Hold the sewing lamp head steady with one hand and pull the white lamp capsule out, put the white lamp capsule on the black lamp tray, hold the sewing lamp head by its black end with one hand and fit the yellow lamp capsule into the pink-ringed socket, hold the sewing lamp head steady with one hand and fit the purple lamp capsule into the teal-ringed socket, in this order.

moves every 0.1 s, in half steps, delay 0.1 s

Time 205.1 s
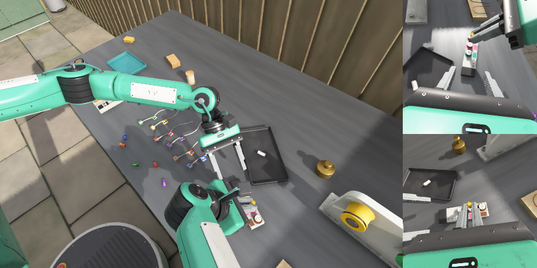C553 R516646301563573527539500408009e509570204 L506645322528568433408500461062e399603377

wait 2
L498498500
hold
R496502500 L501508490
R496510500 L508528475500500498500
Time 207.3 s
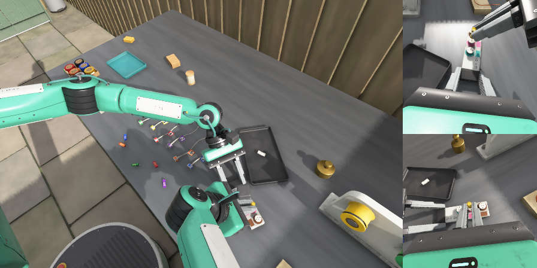C553 R516648301563572527539500408009e510571205 L508656318529568433408501461039e401608372

hold
hold
R496496500
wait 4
R498500500
hold
R498502500
R496504498
R496506498
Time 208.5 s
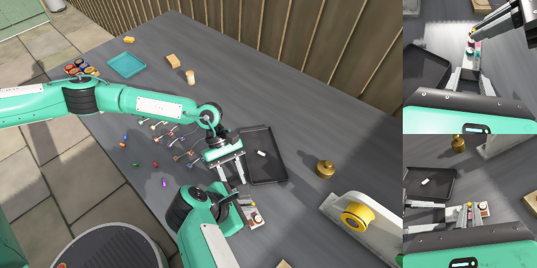C553 R516648301563572527539500408009e510572205 L508656318529568433408501461039e401608372

hold
hold
hold
hold
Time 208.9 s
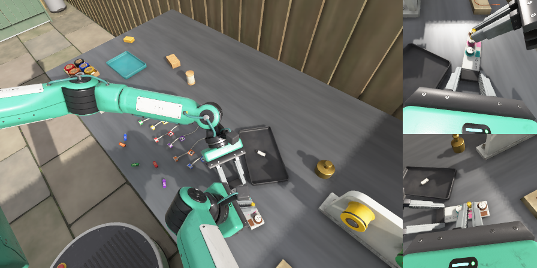C553 R516649301564572527539500408009e510572205 L508656318529568433408501461039e401608372

R496506500
R496510500
R496512500
R498512500
hold
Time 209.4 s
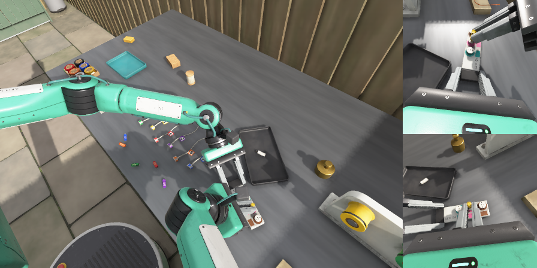C553 R516650301564571527539500408009e510572206 L508656318529568433408501461039e401608372

hold
R496498500
R496494500
hold
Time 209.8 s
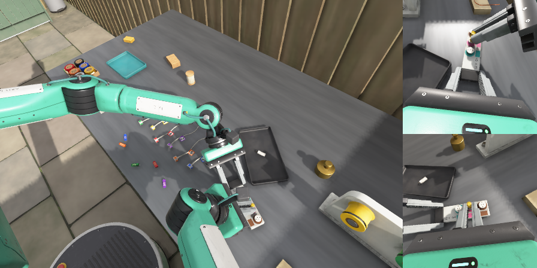C553 R516650301564572527539500408009e510573206 L508656318529568432408501461039e401608372

hold
R496494500
hold
hold
R496500500
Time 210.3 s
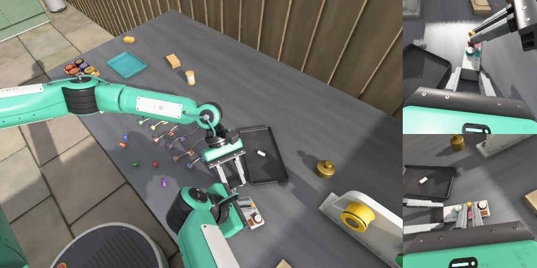C553 R516650301563572527539500408009e510572206 L508656318530567432408501461039e401609372

R496502500500500500513
hold
R498498500
hold
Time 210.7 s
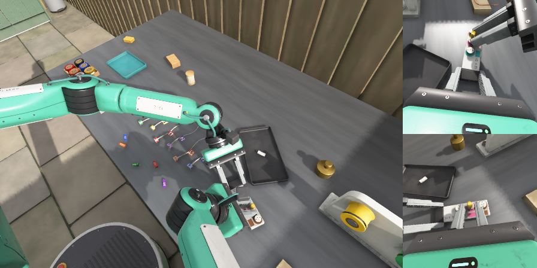C553 R516651301563572527539500408022e510573206 L508656318529568433408501461039e401608372

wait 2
R494490498
R490480495
R483466493498502502500
R481458489496508506506
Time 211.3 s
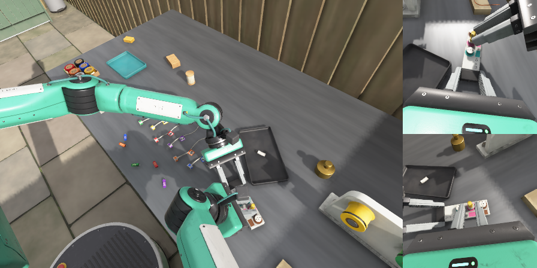C553 R515649301563573527539500408022e510572205 L508656318529568433408501461039e401608372

R487456481495518514500
R492458472493526521500e495474492
R498460466492528525500
R497462464494530526500
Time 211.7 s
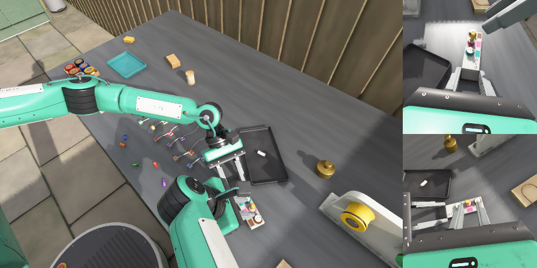C553 R513640297559579518529500404028e509568203 L508656318529568433408501461039e401608372

R493466462496530526500
R485468463496530526500
R472474472498530526500
R461478483498530526500
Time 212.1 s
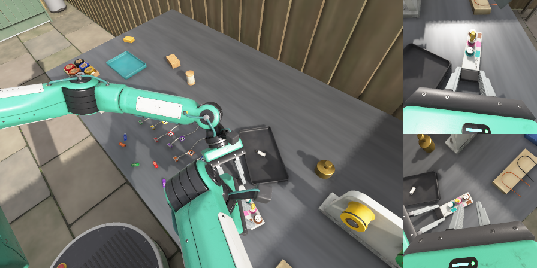C553 R512633289544590504507500400028e507566198 L508656318529568433408501461039e401608372

R452486495500530526500
R448492506502530526500
R449498512504530526500
R449500516506530526500e505492520
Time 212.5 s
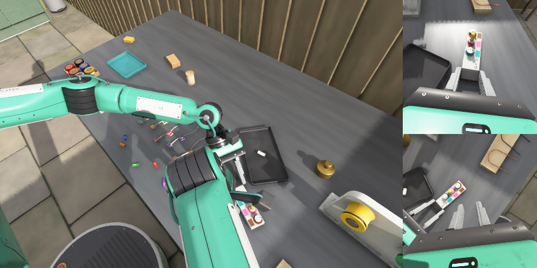C553 R503630287526596496485500401028e507564199 L508656318529568433408501461039e401608372

R449502520508530526500
R451504519508530526500
R453506521510530525500
R454506523512530525500
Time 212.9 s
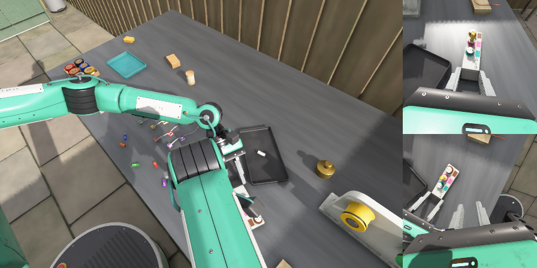C553 R493631291507600497464500407028e508564202 L508656318529568433408501461039e401608372

R452506523514530523500
R452506525514530523500
R454508525516530523500
R456510525517530521500
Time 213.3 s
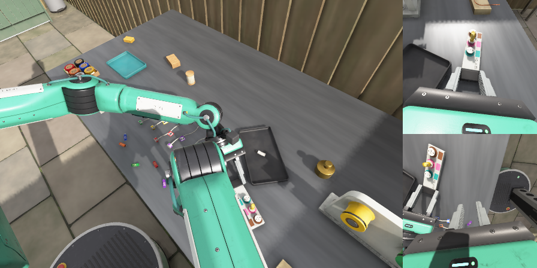C553 R483633296490599507444500417028e508566202 L508656318529568433408501461039e401608372

R456508525517530519500
R456508527519530519500e497512488
R456510529521530519500e495510490
R456512529521530519500
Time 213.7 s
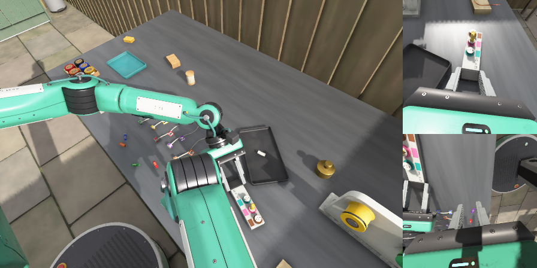C553 R475635302479595523427500431028e508569200 L508656318529568433408501461039e401608372

R456512529521530517500
R458512529523530514500
R460514529525530512500
R462516529525530510500
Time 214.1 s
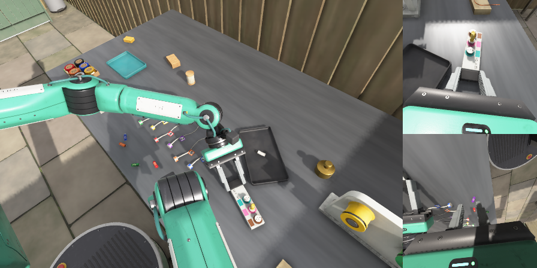C553 R466638308475587542414499449028e507572198 L508656318529568433408501461039e401609372

R462518529525530510500
R462520529525530508500
R470522526525528506500
R478522524522522504500
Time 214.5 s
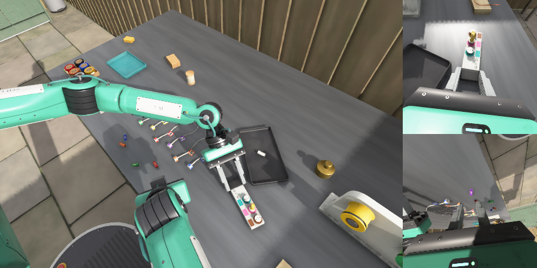C553 R459642314480576562405500469028e508578199 L508656318529568433408501461039e401609372

R485520515514514503500
R493514509
hold
hold
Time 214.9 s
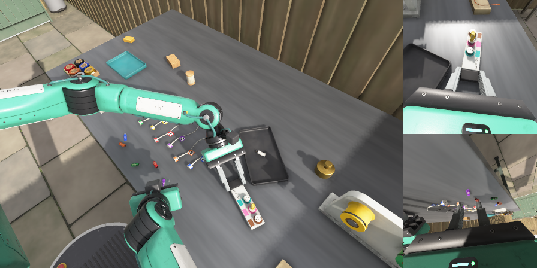C553 R455647318485568571402500480028e508586200 L508656318529568433408501461039e401609372

R498498500
hold
R496500502500500500492
R496506506
R495512510
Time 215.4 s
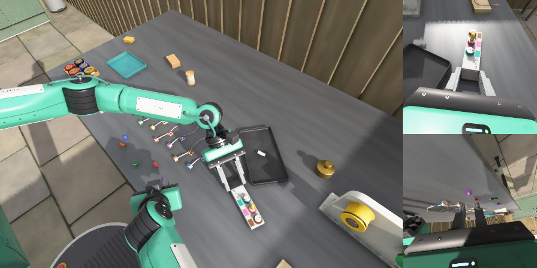C553 R455647318485568571402500480020e508586201 L508656318529568433408501461039e401609372

R493522517500502500500
R491532521
R493534519
R495530512e502516524
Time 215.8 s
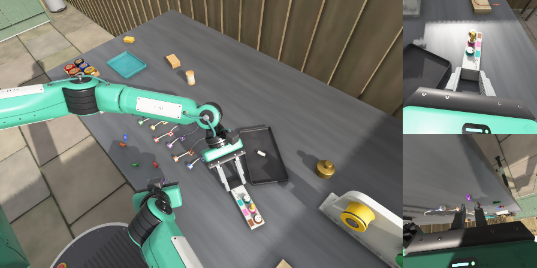C553 R455653322486568571402500481020e509590206 L508656318529568433408501461039e401609372

R497520508
R496512504
hold
R498500500
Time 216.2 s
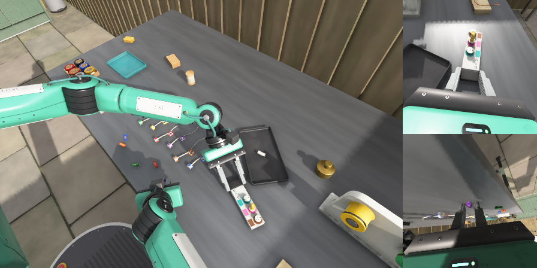C553 R454657324485568572402500480020e509592209 L508656318530568433408501461039e401608372

hold
R496498500500500500480
hold
hold
R498500500
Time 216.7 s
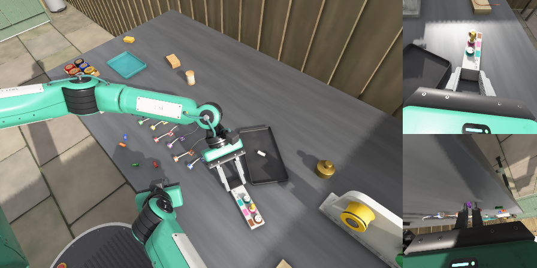C553 R454657324486568572402500481009e509593209 L508656318529568433408501461039e401608372

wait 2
R498488500
R500476498498502498500
R510464493492508499500
R519460487484514497500
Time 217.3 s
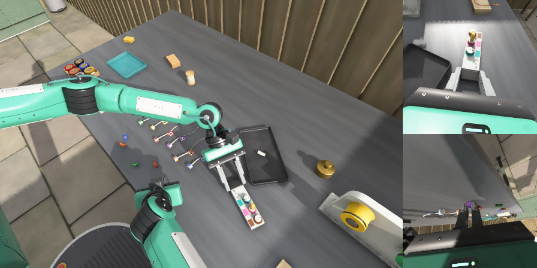C553 R455654323487569571402500482008e510591209 L508656318529568433408501461039e401608372

R531462480478520496500e506454506
R536468473474524496500e505456508
R542472471470526498500
R544476471468526500500
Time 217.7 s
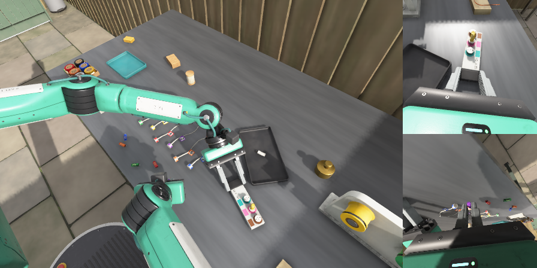C553 R462647319498580560400500497008e511583209 L508656318529568433408501461039e401608372

R544476473470526502500
R544478473470526502500
R546480471470526502500
R546480473470526504500
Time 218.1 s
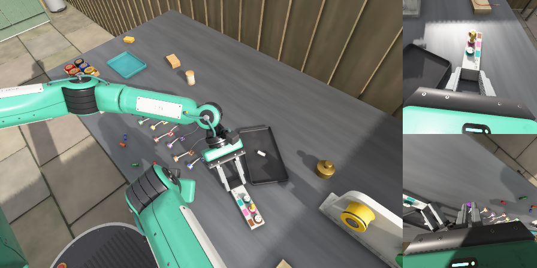C553 R472642313506591540401500516008e511577209 L508656318529568433408501461039e401608372

R546480473470526506500e501476510
R546480473470526508500e501476510
R546482475471526510500e501480512
R546482475471526510500
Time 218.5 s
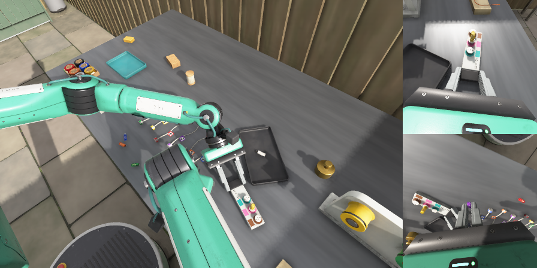C553 R482639307506598519406499534008e511572210 L508656318529568433408501461039e401608372

R546482475471526512500
R546482477473526512500
R548484477475526514500
R549484479475526516500
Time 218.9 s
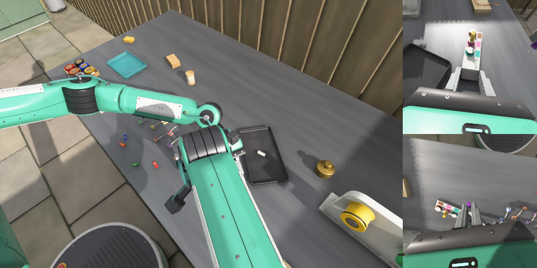C553 R493635302499600498414500551008e511570212 L508656318529568433408501461039e401608372

R551486480475526516500
R551486482475526516500
R551488486477526518500
R551490490479526519500
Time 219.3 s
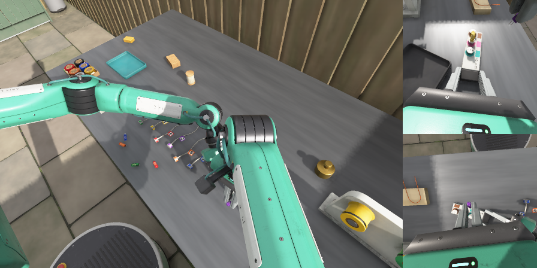C553 R504633298484597482426500567008e512569214 L508656318529568433408501461039e401608372

R552494498479526521500e507500542
R547500511479524521500e508502556
R534510528481524521500e507508566
R519522539483526521500
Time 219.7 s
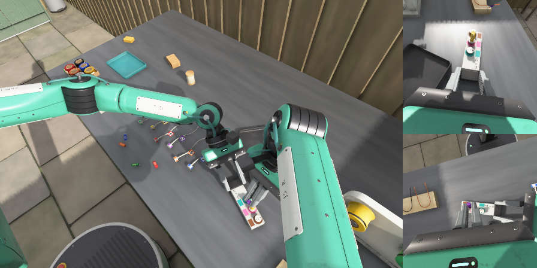C553 R515632299464589473440500580008e513569221 L508656318530568433408501461039e401608372

R503528542484526523500
R493534539486526523500
R490540527489522521500
R491540515491518517500
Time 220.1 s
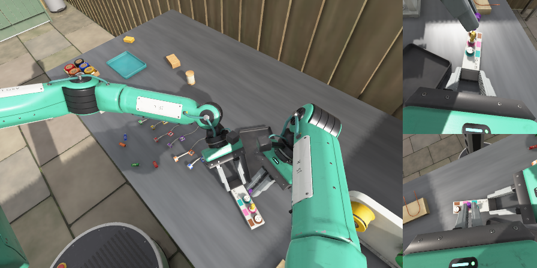C553 R516639307444578472456500590008e514574235 L508656318529568433408501461039e401608372

R494530504495510510500
R496518500
R496508500
hold
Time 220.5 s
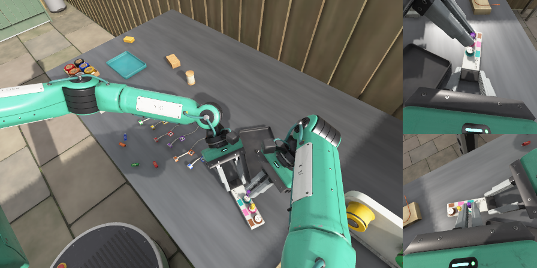C553 R515645308437573473461500592008e514579239 L508656318529568433408501461039e401608372

hold
R498496498
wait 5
R496508498500500502500
R494516498500502504500
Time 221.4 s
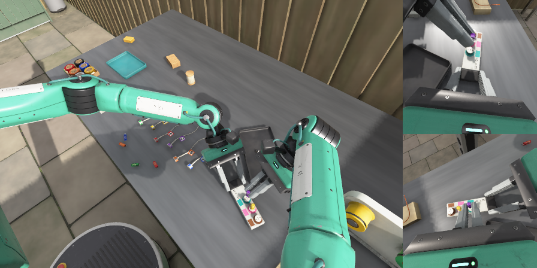C553 R515646308438573474461500592009e514580239 L508656318529568433408501461039e401608372

R494514498
hold
hold
hold
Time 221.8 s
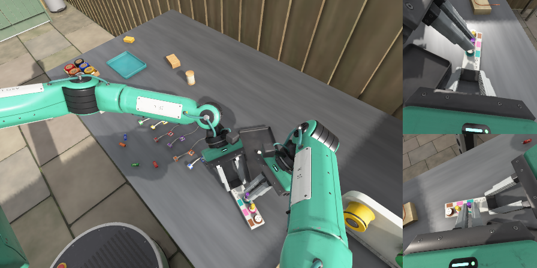C553 R515648308436572474462499593009e513581240 L508656318529568433408501461039e401608372

R496498500
R496500500
R498502500
R498502500
R498504500
R496506500
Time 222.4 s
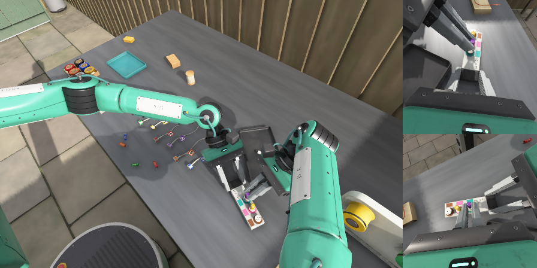C553 R515649308436572474462499593009e513582240 L508656318529568433408501461039e401608372

hold
hold
R496506500
R496510500
R496512500
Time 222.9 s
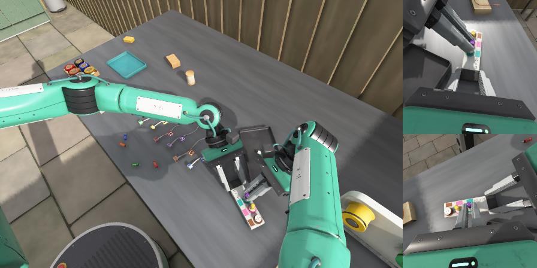C553 R515649308436572474462500592009e513582240 L508656318529568433408501461039e401608372

R496512500
R496510500500500498500
hold
R496500500
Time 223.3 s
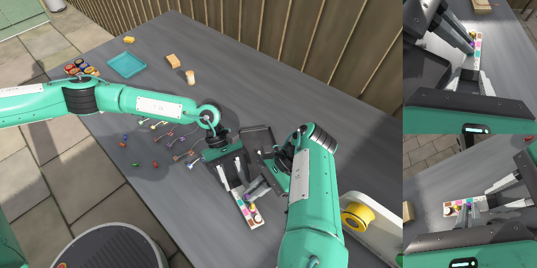C553 R515651308436572474462500592009e513583241 L508656318529568433408501461039e401608372

R496496500
R496494500
hold
hold
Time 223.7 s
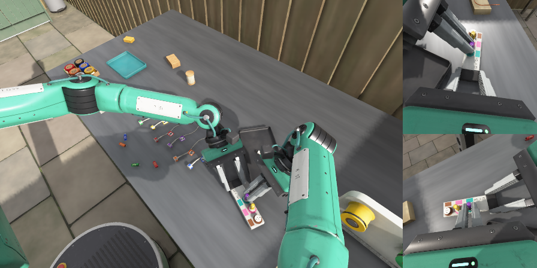C553 R515651308436572473462500592009e513583241 L508656318529568433408501461039e401608372

hold
R498498500
R498502500500500502513 L498498498500500500523
hold
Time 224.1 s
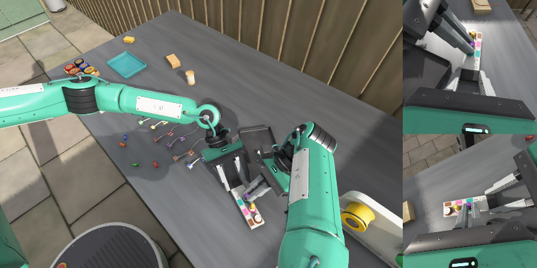C553 R515651308436572473462500592009e513582240 L508656318530568433408501461043e401608372

L496498500
hold
hold
hold
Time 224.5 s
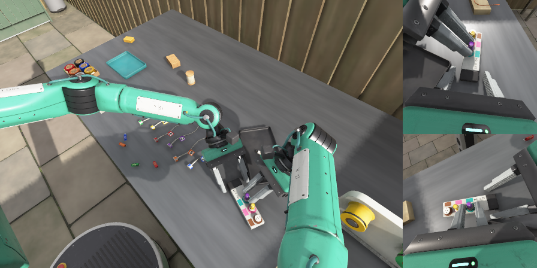C553 R515651308436572473462500592022e513583241 L508656318529568432408501461062e401608372

R504482502
R512462505 L498494500
R521438509 L498478500
R525422508500500498518 L496456500
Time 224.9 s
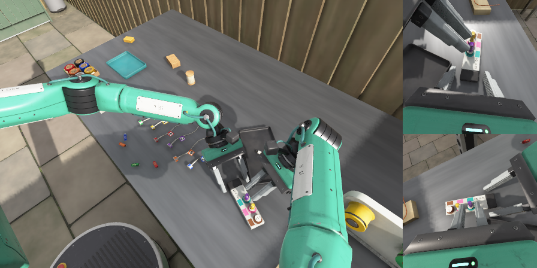C553 R517646309436572474462500592022e513582241 L508655318529568432408501461062e401608372

R526410506 L489430509
R526410502500500500500 L479412521500500500500
R530412500e496444528 L467410538
R538424497e492438535 L457422549
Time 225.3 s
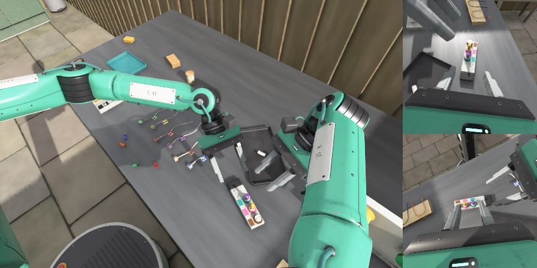C553 R523628310436572474462500592040e513575243 L506641321530568433408501461062e399602377

R544460495e491458541 L450438558
R544504493e491488545 L452456556498500502500
R532524494e495506540 L463474543
R516524497 L476486528
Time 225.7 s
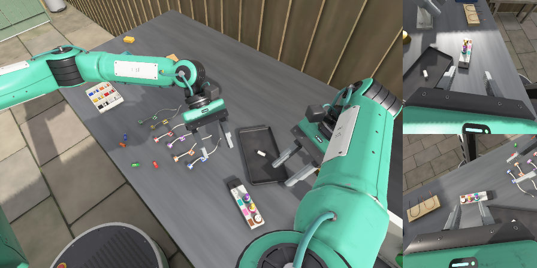C553 R533623309436572474462500592040e512565249 L496629332529568432408501461062e391596389

R502516496 L485494511
hold
hold
hold
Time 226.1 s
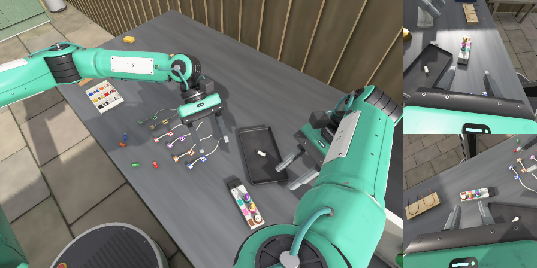C553 R534626308436572473462500592040e512567251 L494628335529568432408500461062e388595392

hold
hold
R496498500 L496498500
R496498502
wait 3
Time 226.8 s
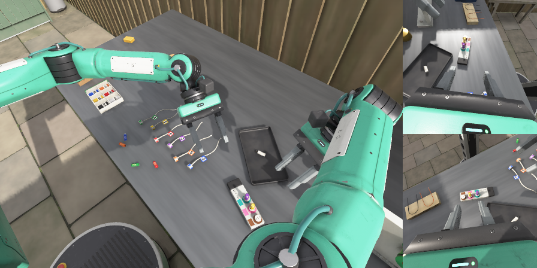C553 R534626309436572473462500592040e512567251 L494628335529568432408500461062e387595392

hold
hold
hold
hold
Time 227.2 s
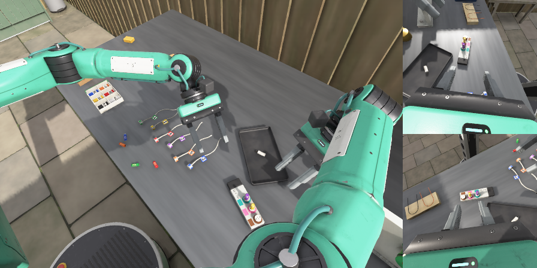C553 R534626309436572473462500592040e512567251 L494628335529568432408500461062e387595392

hold
hold
hold
hold
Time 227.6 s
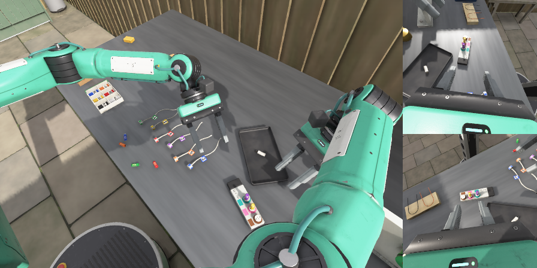C553 R534626309436572473462500592040e512567251 L494628335529568432408500461062e387595392

done
